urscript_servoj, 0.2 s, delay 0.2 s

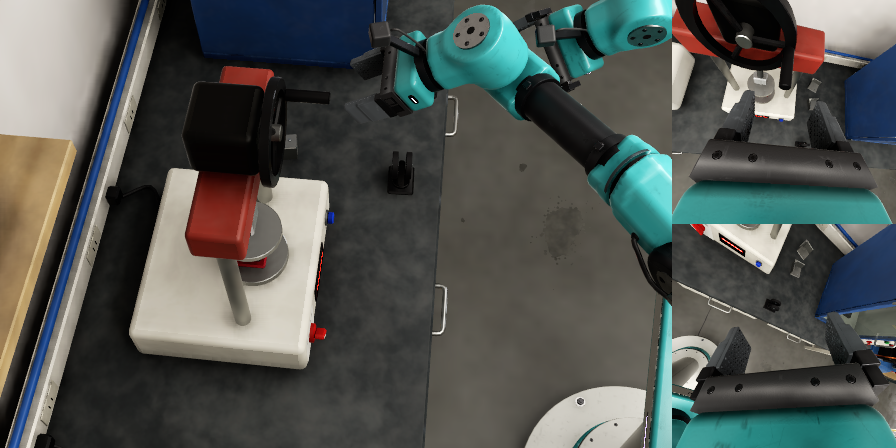R joints -8 -6 114 149 -31 -31, 488 -220 346, 72 8 -69, 56 -66 51, 94. L joints -41 35 84 -74 53 -97, 698 -76 400, 82 12 -56, 15 -99 -1, 66. Camera 512 674 1381, 15 -47 -87, -97 -26 -2
servoj([-0.1339, -0.1097, 1.9852, 2.6071, -0.5341, -0.5358]) # right
rq_move(0) # right
servoj([-0.7148, 0.6070, 1.4717, -1.2966, 0.9280, -1.6898]) # left
rq_move(75) # left

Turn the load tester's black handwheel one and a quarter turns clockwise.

servoj([-0.1343, -0.1099, 1.9854, 2.6056, -0.5342, -0.5342]) # right
servoj([-0.7246, 0.5988, 1.4751, -1.2852, 0.9388, -1.6963]) # left
